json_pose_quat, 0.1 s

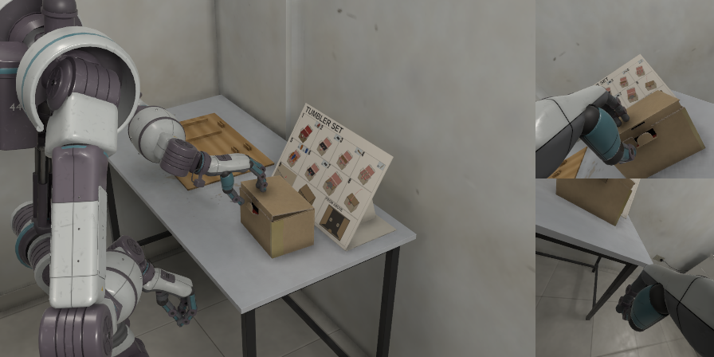R 169 -195 683, 1 -1 -100, 90 -43 1, 0, tips 19 59 147, 33 60 154, 5 64 154. L 484 -30 877, 40 -4 -91, -91 4 -41, 50, tips 21 -23 154, 33 -93 155, 9 -93 155. Base. Camera -301 -1492 1926, 43 74 -52, 86 -51 -1
{"right": {"position": [0.169, -0.195, 0.683], "rotation": [0.005, 0.847, 0.532, 0.001], "gripper": 0.000, "thumb": [0.019, 0.059, 0.147], "index": [0.033, 0.060, 0.154], "middle": [0.005, 0.064, 0.154]}, "left": {"position": [0.484, -0.030, 0.877], "rotation": [0.137, -0.675, 0.708, -0.156], "gripper": 0.050, "thumb": [0.021, -0.023, 0.154], "index": [0.033, -0.093, 0.155], "middle": [0.009, -0.093, 0.155]}, "base": [0.000, 0.000, 0.000]}

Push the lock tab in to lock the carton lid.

{"right": {"position": [0.170, -0.195, 0.683], "thumb": [0.018, 0.048, 0.150], "index": [0.033, 0.064, 0.155], "middle": [0.005, 0.064, 0.155]}, "left": {"position": [0.474, -0.051, 0.873], "rotation": [0.183, -0.664, 0.697, -0.201], "index": [0.034, -0.094, 0.155], "middle": [0.009, -0.093, 0.154]}}
